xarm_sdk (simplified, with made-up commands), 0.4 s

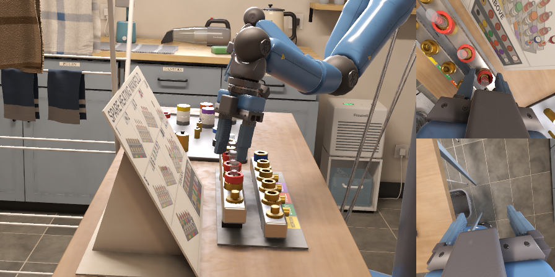R 518 -323 953, 34 0 -94, 0 -100 0, 94. L 531 657 963, 14 15 -98, 72 -70 0, 47. Base. Camera 576 1924 1338, 0 -96 -27, -100 -2 5
right.set_servo_cartesian([518.2, -322.8, 952.6, -180.0, -20.0, -0.1])
right.set_gripper_position(850)
left.set_servo_cartesian([530.5, 656.6, 963.2, -179.9, -11.9, 45.7])
left.set_gripper_position(423)
base.move(0.0, 0.0, 0.0)

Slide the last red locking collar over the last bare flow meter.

right.set_servo_cartesian([518.2, -323.0, 952.6, -180.0, -20.0, -0.1])
left.set_servo_cartesian([534.9, 641.8, 1006.8, -179.5, -12.3, 43.1])
base.move(0.1, -0.2, 0.0)
